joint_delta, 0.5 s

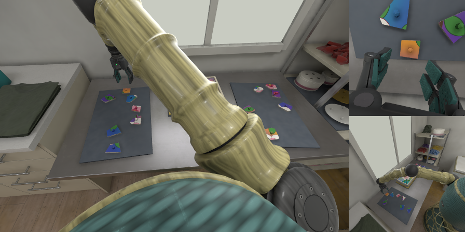R joints 120 -13 -15 69 24 -54 28, 936 -180 872, 0 0 -100, 62 78 0, 68. Torso joints 586. Base. Head -32 50. Camera 116 -41 1430, 55 -34 -77, -52 -85 0

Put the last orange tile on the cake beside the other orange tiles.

R469499506500502532502463
